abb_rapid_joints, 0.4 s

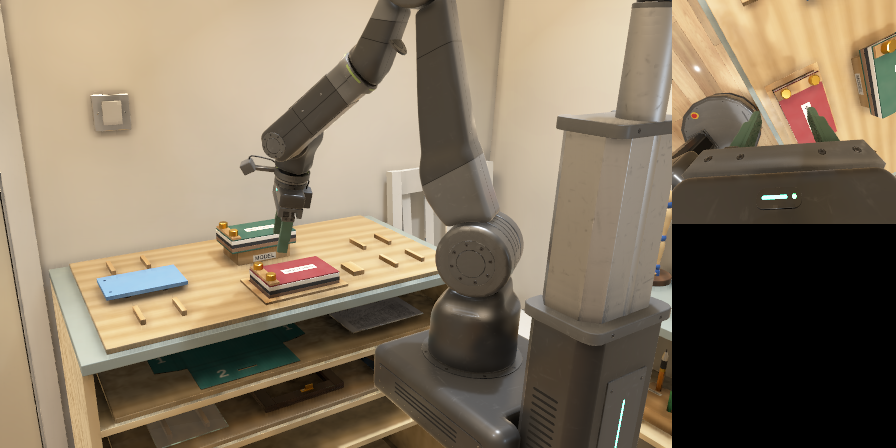R joints -32 23 107 -5 36 145, 457 163 152, 22 8 -97, 93 -33 18, 66. Torso joints 420. Base. Camera -579 654 550, 82 -49 -31, -51 -86 1
MoveAbsJ [-32.5,23.2,107.0,-4.6,36.5,144.8], vmax, fine, tool0;
g_MoveTo 66.0;
Set_torso [420.4];
Set_base [0.0,0.0,0.0];

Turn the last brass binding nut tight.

MoveAbsJ [-33.5,17.6,113.9,-8.7,27.8,134.9], vmax, fine, tool0;
Set_base [0.0,0.1,0.0];
